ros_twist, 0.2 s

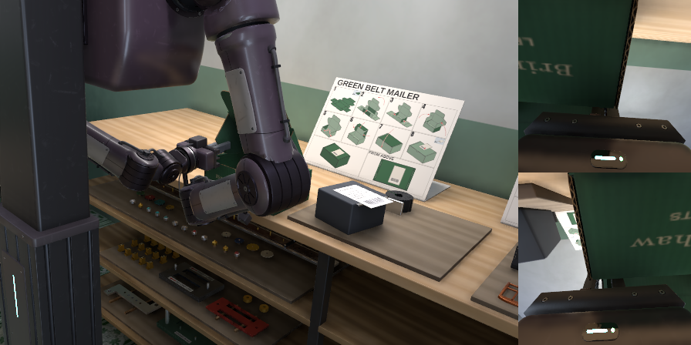R 444 -88 911, 100 1 9, -1 100 -1, 18. L 442 121 912, 100 1 8, -2 100 1, 2. Base. Camera -464 -748 1282, 73 60 -33, 65 -75 8

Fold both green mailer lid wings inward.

right_twist: {linear: {x: -0.039, y: 0.002, z: 0.004}, angular: {x: 0.00, y: 0.00, z: 0.00}}
right_gripper: {position: 0.018}
left_twist: {linear: {x: 0.000, y: 0.000, z: 0.000}, angular: {x: 0.00, y: 0.00, z: 0.00}}
left_gripper: {position: 0.000}
cmd_vel: {linear: {x: 0.000, y: 0.000}, angular: {z: 0.00}}
